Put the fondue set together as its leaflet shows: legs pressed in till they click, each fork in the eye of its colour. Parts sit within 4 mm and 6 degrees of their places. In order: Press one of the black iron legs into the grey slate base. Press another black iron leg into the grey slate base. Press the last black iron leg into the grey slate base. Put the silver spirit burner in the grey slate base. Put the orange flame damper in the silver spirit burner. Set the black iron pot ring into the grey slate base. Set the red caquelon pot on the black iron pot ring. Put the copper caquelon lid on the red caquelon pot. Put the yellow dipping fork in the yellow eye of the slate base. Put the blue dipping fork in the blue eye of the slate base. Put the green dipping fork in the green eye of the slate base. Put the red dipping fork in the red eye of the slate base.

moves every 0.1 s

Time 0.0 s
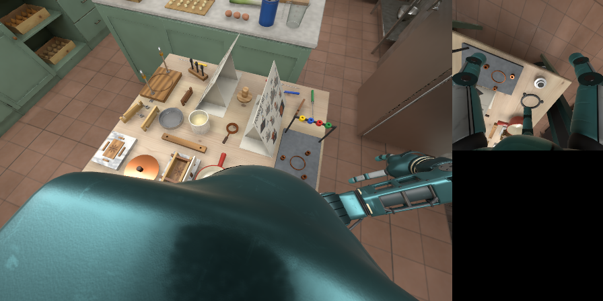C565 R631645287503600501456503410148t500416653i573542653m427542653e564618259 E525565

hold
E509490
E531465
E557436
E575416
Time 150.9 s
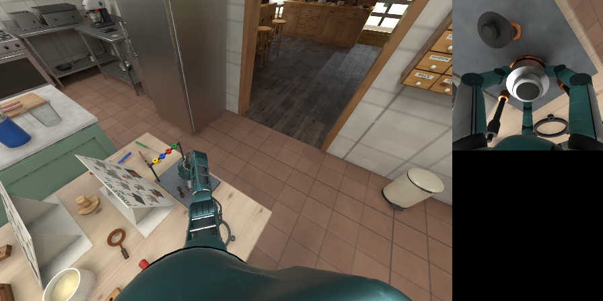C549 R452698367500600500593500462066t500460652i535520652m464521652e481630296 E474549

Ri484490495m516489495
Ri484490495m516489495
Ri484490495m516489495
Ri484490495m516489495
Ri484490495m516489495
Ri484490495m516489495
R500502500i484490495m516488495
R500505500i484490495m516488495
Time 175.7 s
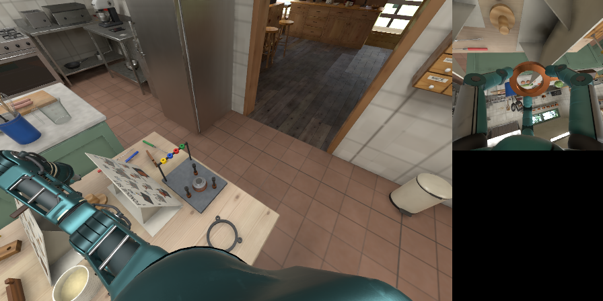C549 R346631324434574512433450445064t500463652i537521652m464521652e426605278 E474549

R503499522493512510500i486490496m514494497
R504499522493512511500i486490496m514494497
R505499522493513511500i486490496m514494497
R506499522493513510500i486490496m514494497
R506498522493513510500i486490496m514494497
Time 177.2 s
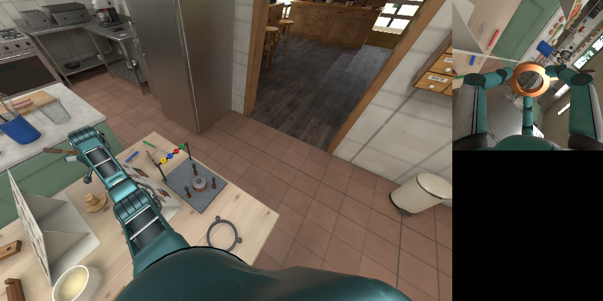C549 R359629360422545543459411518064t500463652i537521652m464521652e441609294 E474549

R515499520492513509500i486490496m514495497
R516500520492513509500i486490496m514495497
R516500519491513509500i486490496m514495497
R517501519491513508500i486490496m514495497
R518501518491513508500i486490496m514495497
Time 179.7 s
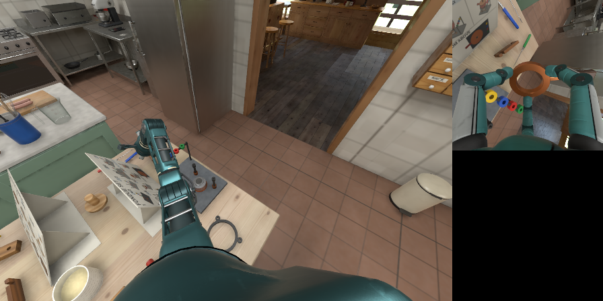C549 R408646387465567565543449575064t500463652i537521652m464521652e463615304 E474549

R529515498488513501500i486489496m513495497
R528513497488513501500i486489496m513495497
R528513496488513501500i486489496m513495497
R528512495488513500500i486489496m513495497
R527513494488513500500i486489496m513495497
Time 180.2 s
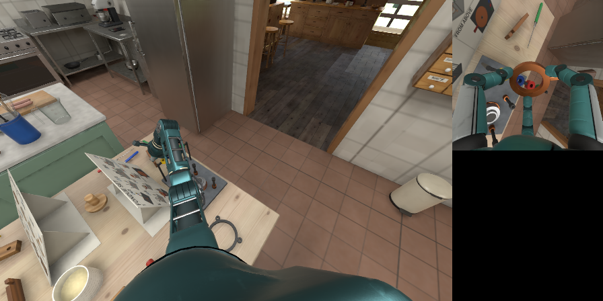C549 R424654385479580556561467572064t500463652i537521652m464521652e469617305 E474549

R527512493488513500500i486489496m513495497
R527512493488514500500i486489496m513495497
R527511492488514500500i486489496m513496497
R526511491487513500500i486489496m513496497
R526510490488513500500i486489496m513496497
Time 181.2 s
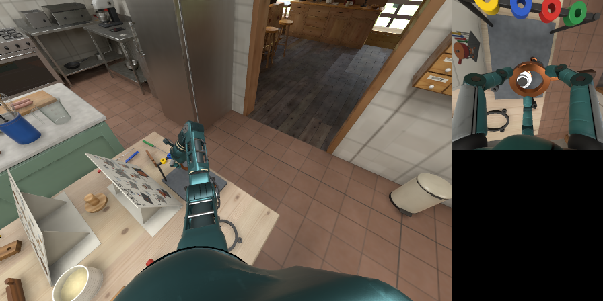C549 R451666373498598519590494542064t500463652i537521652m464521652e480620306 E474549

R522506485488513499500t501510497i486489496m513496497
R521507485488512500500i486489496m513496497
R516512489491510500500i486489496m513496497
R511519492494507500500i486489496m513496497
R505522496i486489496m513496497
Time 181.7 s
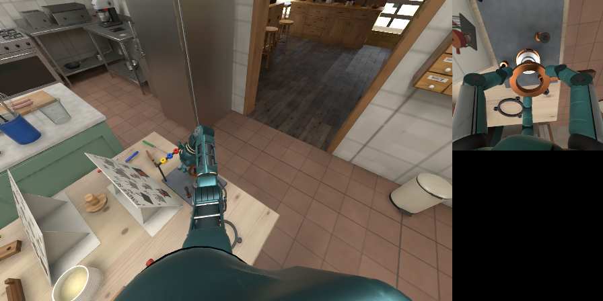C549 R460672366500600502597500524064t500463652i537521652m464521652e485623304 E474549

R501522499i486489496m513496497
R500522500500500499500i486489496m513496497
R500523500i486489496m513496497
R500520500i486489496m513496497
R500516500i486489496m513496497
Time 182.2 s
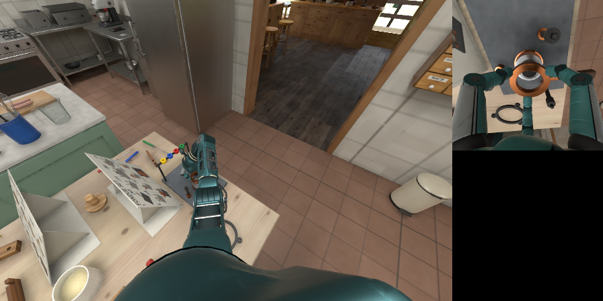C549 R461684366501600500597499524064t500463652i537521652m464521652e485623304 E474549

R500511500i486489496m513496497
R500507500i486489496m513496497
R500503500i486489496m513496497
Ri486489496m513496497
Ri486489496m513496497
Ri486489496m513496497
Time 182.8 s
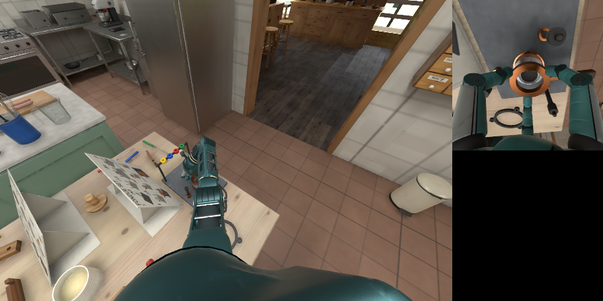C549 R461687366500600501597499524064t500463652i537521652m464521652e485623304 E474549

Ri486489496m513496497
Ri486489496m513496497
Ri486489496m513496497
R500503500i486489496m513496497
R500506500i486489496m513496497
R500507500i486489496m513496497
R500507500i486489496m513496497
R500508500i486489496m513496497
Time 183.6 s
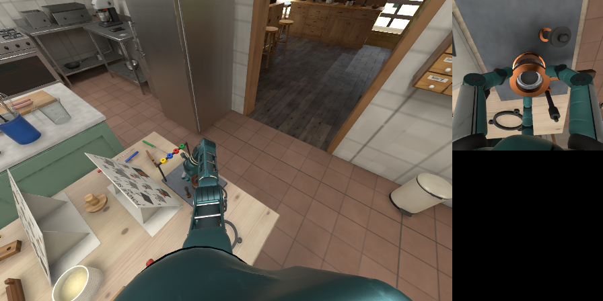C549 R461690366500600501597499524064t500463652i537521652m464521652e485622305 E474549

R500507500i486489496m513496497
R500507500i486489496m513496497
R500507500i486489496m513496497
R500507500i486489496m513496497
R500507500i486489496m513496497
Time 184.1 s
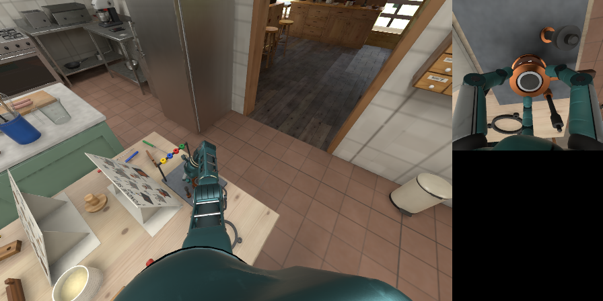C549 R461694366500600501597499524064t500463652i537521652m464521652e485621306 E474549

Ri486489496m513497497
R500501500i486489496m513497497
Ri486489496m513497498
Ri486489496m513497498
Rt500508498i489492497m510497498
Rt500503499i496497499m503499499
Rt500499500i501500500m499500500
Rt500499500i501501500
Rt500498500i501501500m499501500
Rt500498500i502501500m498501500
Rt500493500i505503500m495503500
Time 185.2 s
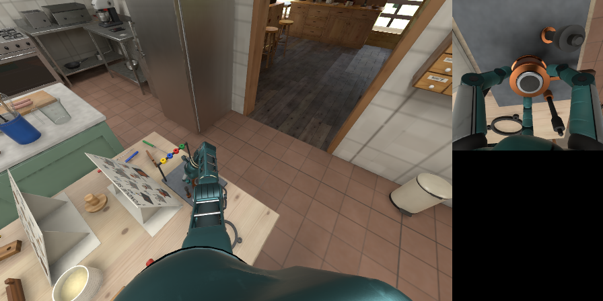C549 R461695366500600501597499524070t500460652i539522652m461522652e485621306 E474549

Rt500491500i506503500m494503500
Ri503502500m497502500
hold
Ri499500500
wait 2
R500488500
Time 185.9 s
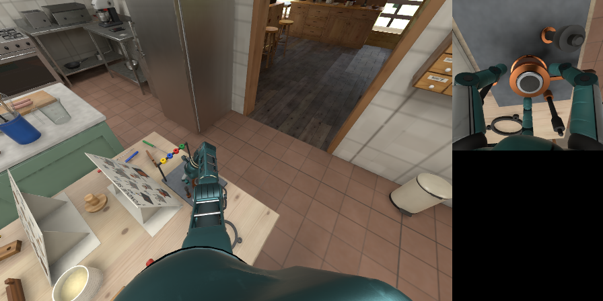C549 R461695366500600501597499524082t500451652i543525652m457525652e485621306 E474549

R500476500
R500470499
R500468498500500501500t500497500i502501500m498501500
R501463496502501501500t500491500i507504500m493504500
R504461492504502501500t500486500i512507500m488507500
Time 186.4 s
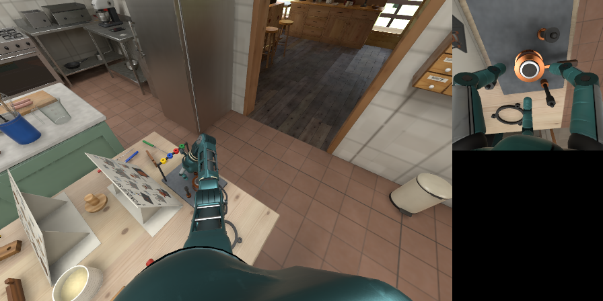C549 R461680365499600503597500523088t500448652i545526652m455526652e486625302 E474549

R509470482508504502500t500484500i514508500m486508500
R514484473511506504500t500484500i515509500m485509500
R517494467513508505500t500485500i515509500m485509500
R518499465514510505500t500485500i514508500m486508500
R518501462512512505500
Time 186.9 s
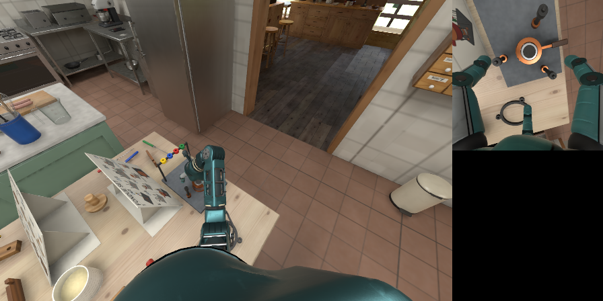C549 R468671352494597524599503512142t500421653i569540653m431540653e491641280 E474549

R520502459509515505500t500495500
R523503455504517505500t500498500
R525503452500518505500
R525502452497518504500
R524502454494517502500
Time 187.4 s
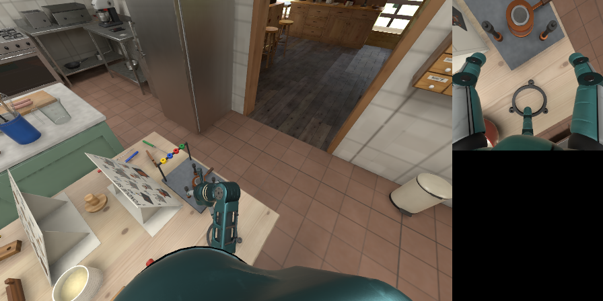C549 R480671328495595532598512482148t500416652i573542653m427542652e493651250 E474549

R521502459491516501500
R519502464487515501500
R518503467485512500500
R519506466483510499500
R516517471485508499500
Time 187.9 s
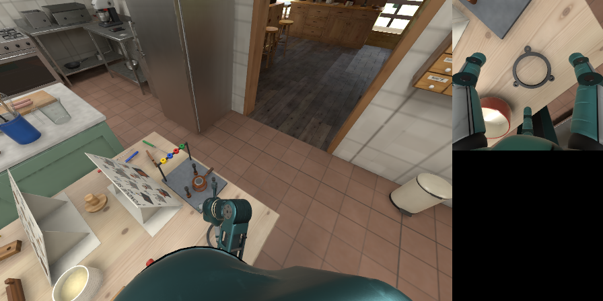C549 R490673308499599511590506457148t500416652i573542653m427542652e492651239 E474549

R512530479489506499500
R506533488494503499500
R502525496
R500516500
R500510500
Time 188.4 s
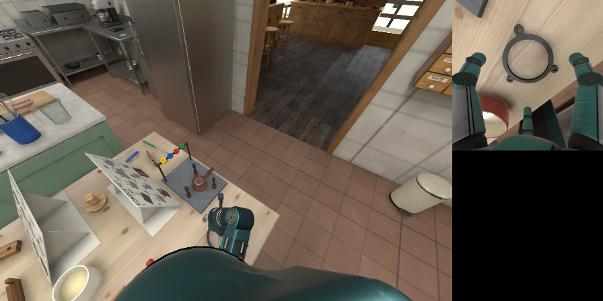C549 R493686302500600501587500451148t500416652i573542653m427542652e490651234 E474549

R500505500
R500502500500500500500
R500500500
hold
hold
R500503501
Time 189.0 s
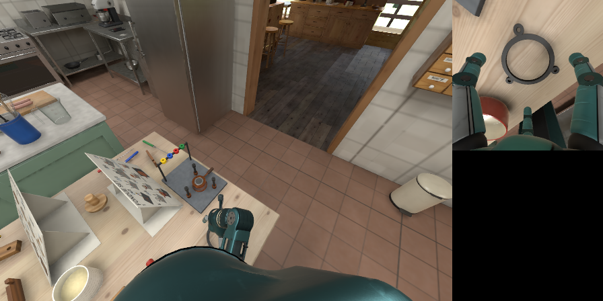C549 R493687301500600500587500451148t500416652i573542653m427542652e490651233 E474549

R500517501
R500533501
R500539501
R500536501
R500529500500500500500
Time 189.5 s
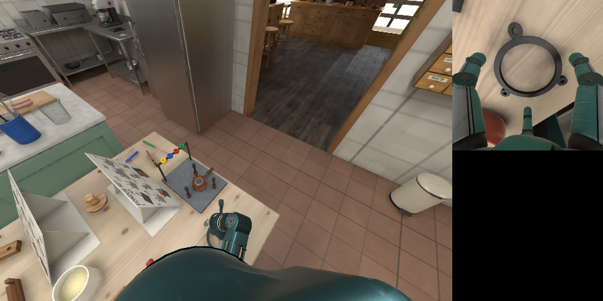C549 R493702302500600500587500451148t500416652i573542653m427542652e489650231 E474549

R500522500
R500513500
hold
hold
Rt500504500i498499500m503499500
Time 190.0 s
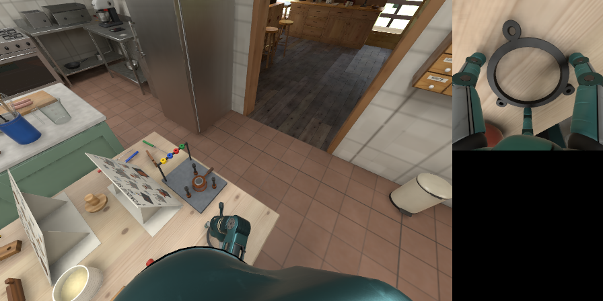C549 R493708302500600500587500451148t500416652i573542653m427542652e489650231 E474549

Rt500506500i496498500m505497500
hold
Rt500505500i495497500m505497500
Ri495497500m506497500
Rt500504501m506497501
Rt500504501i494497501m502499501
Ri499499501
Rt500504500
Rt500504502i491495503m509495503
Rt500516503i475486503m525486504
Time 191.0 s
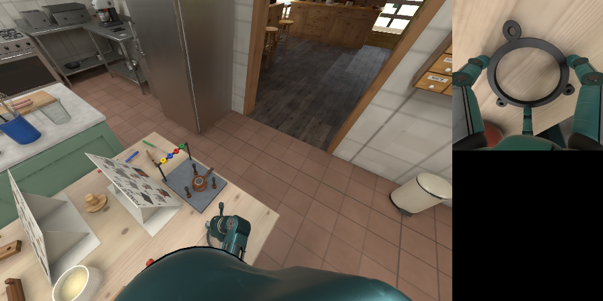C549 R493708302500600500587500451140t500423652i568539652m432539652e489650231 E474549

Rt500527503i461478501m539478502
Rt500531502i458476500m543476500
hold
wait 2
R500495500
R500487500
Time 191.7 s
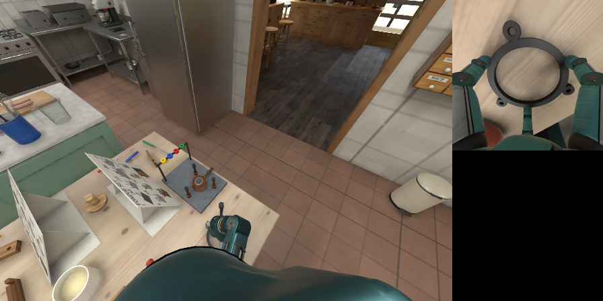C549 R493707302500600500587500451136t500425653i566538653m433538652e489650231 E474549

R499474503502500500500
R497464507505499500500
R491460516510499500500
R485464527515499501500
R482470534518499502500
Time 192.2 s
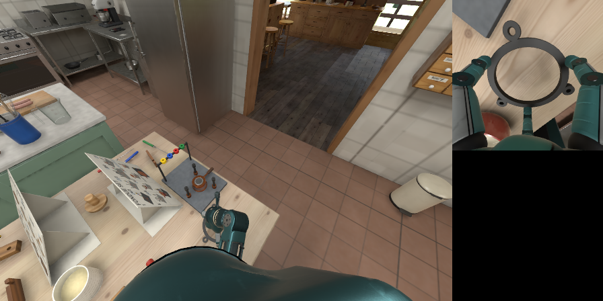C549 R489690311499599517588509453136t500425653i566538653m433539652e490650231 E474549

R481475537518498502500
R480475540515497502500
R479474543510497503500
R478474545506498503500
R477474545502498501500
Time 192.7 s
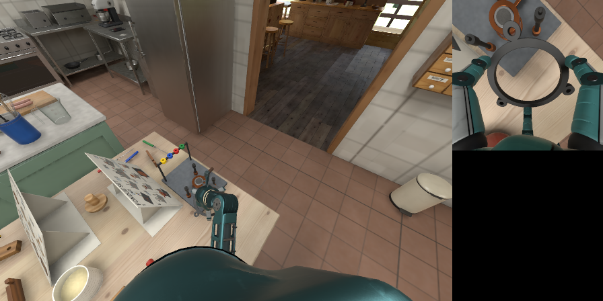C549 R478677334495593535589520460136t500425653i566538653m433539652e492651242 E474549

R477473545498497500500
R478473545494497500500
R479475543488498499500
R481477540484498497500i458477500m543476500
R481480541482498496500i458477500m543477500
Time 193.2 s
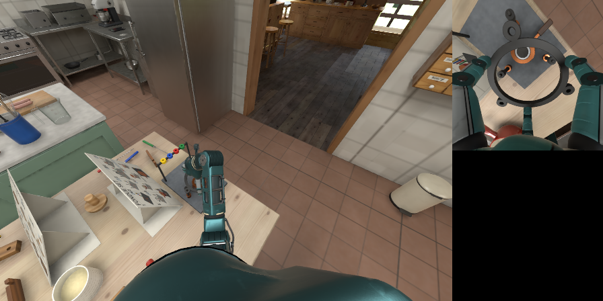C549 R467665356496599516591510461136t500425653i566538653m433539652e490643278 E474549

R481486539483499496500i458477500m543477500
R486505528488499498500i458477500m543477500
R492523514494500499500i458477500m543477500
R498527504i458477500m543477500
R500519500501500500500i458477500m543477500
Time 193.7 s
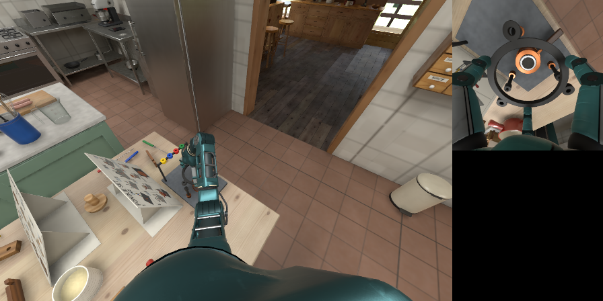C549 R462672366500600499592500460136t500425653i566538653m433538652e486630296 E474549

R501512499i458477500m543477500
R501507499i458477500m543477500
Ri458477500m543477500
Ri458478500m543477500
R500498500i457478500m543477500
Ri457478500m543477500
Ri457478500m543477500
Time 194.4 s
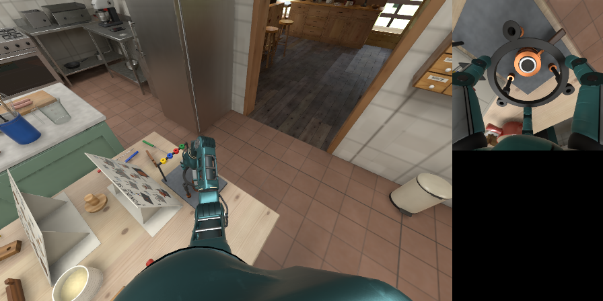C549 R462675366500600500592500460136t500425653i566538653m433538652e486631295 E474549

Ri457478500m543477500
Ri457478500m543477500
Ri457478500m543477500
Ri457478500m543477500
R500500499i457478500m543477500
R499502499500499500500i457478500m543477500
R499505499i457478500m543477500
R500507500i457478500m543477500
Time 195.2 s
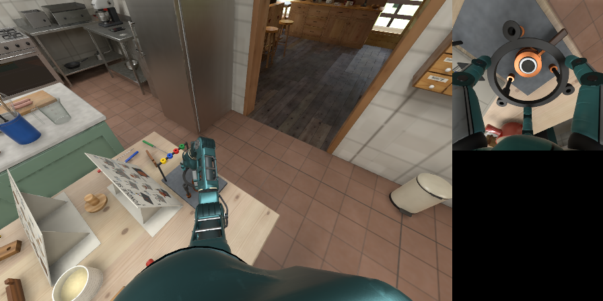C549 R462677366500600500592500461136t500425653i566538653m433538652e486632295 E474549

R500508500i457478500m543477500
R500508499i457478500m543478500
R500504499i457478500m543478500
Rt500529502i457478500m543478500
Ri457478500m543478500
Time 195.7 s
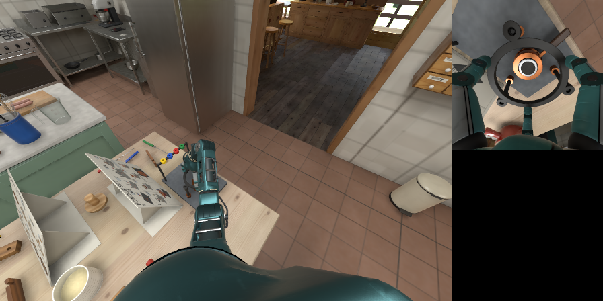C549 R462680366500600500592500461136t500425653i566538653m433539652e486632294 E474549

Ri457478500m543478500
R500499500i457478500m543478500
R500500500i457478500m543478500
R500502500i457478500m543478500
Ri457478500m543478500
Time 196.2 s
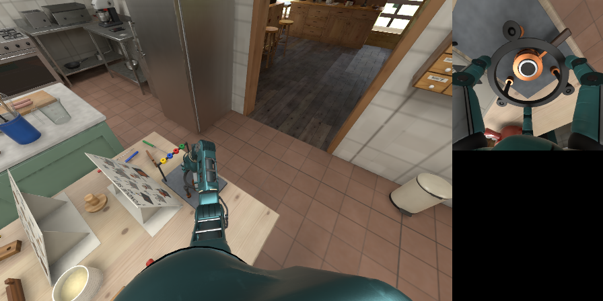C549 R462681366500600500592500461136t500425653i566538653m433539652e486632294 E474549

Ri457478500m544478500
Ri457479500m544478500
Ri457479500m544478500
R500501500t500525502i462482501m538481501
Rt500518502i475489503m525488503
Rt500499499i491497502m509496502
Rt500478490i516510494m485509494
Rt500471485i524514488m477513488
Rt500475486i526515485m474515485
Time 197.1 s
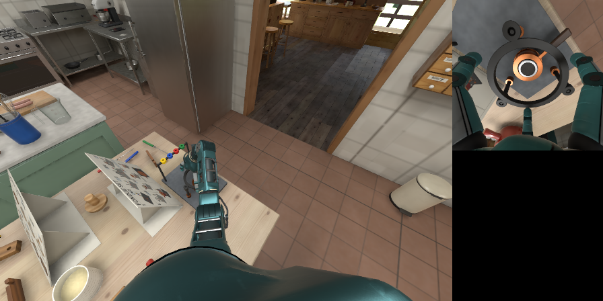C549 R462681366500600500592500461148t500405645i579546648m421546648e486632294 E474549

hold
Rt500495496
Rm498501498
R500498500
R500489500
